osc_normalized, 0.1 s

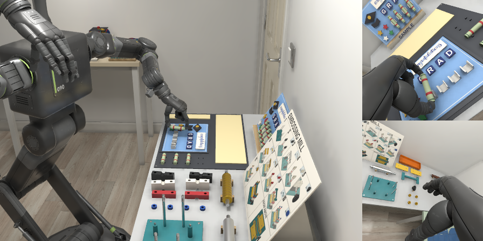R 425 -407 527, -1 0 -100, 100 0 -1, 96, tips 15 -12 123, 21 106 124, 4 106 125, -13 107 122, -28 104 102. L 358 298 51, -1 -2 -100, -98 -22 1, 38, tips 15 -13 124, 16 -87 126, 6 -45 63, -10 -43 56, -22 -42 50. Base. Camera 1080 -1048 818, -42 80 -44, 89 45 -2

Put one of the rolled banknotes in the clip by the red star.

[0.000, 0.000, 0.000, 0.000, 0.000, 0.000, -1.00, 0.000, 0.000, 0.000, 0.000, 0.000, 0.000, 0.000, 0.000, 0.000, 0.000, 0.000, 0.000, 0.000, 0.000, 0.000, -0.010, 0.011, -0.016, 0.007, -0.006, 0.055, 0.52, 0.000, 0.000, 0.000, 0.000, 0.000, 0.000, 0.000, 0.000, 0.000, 0.000, 0.000, 0.000, 0.000, 0.000, 0.000, 0.000, 0.000, 0.000]
